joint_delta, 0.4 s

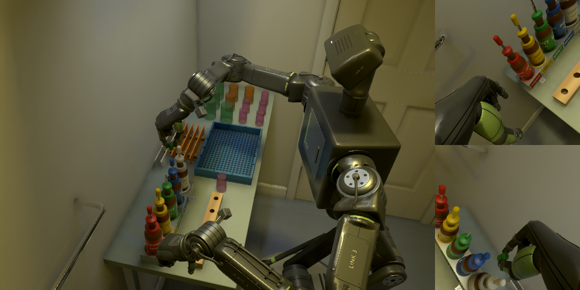R joints 88 35 -72 106 -118 87 -124, 522 -93 282, 0 -1 -100, 98 19 0, 3, tips 15 33 125, 16 58 126, 7 45 64, -10 41 58, -21 41 53. L joints 62 67 -62 111 76 -59 8, 482 257 164, -1 0 -100, -83 56 1, 41, tips 15 -8 125, 15 -85 125, 6 -43 75, -10 -41 66, -21 -39 59. Torso joints 437. Base. Camera 410 800 1021, -3 -77 -64, -100 2 2

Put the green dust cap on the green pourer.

R490390475409487439438497t501509498i501492497m500500500r500500500l501500500 L500500500501500500501499t500500500i499500500m500500500r500500500l500500499 B500500500
